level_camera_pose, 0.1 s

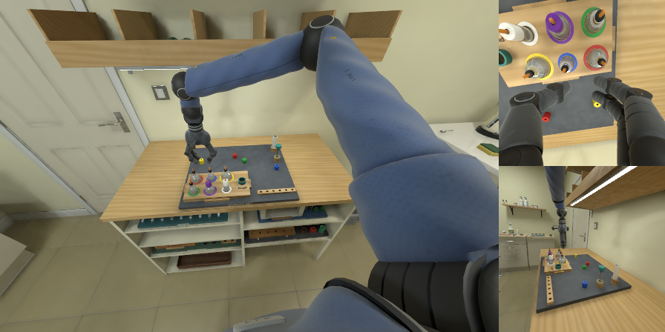R -234 523 643, -5 100 7, -99 -6 12, 37, tips 0 -30 176, 15 29 178, -15 30 178. Base. Head -20 41. Camera 675, 0 66 75, 100 0 0
R442631411495600507401494512037t500500500i500500500m500500500 B500500500 E500500

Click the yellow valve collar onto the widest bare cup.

R437635423496599512401495511038t500499500
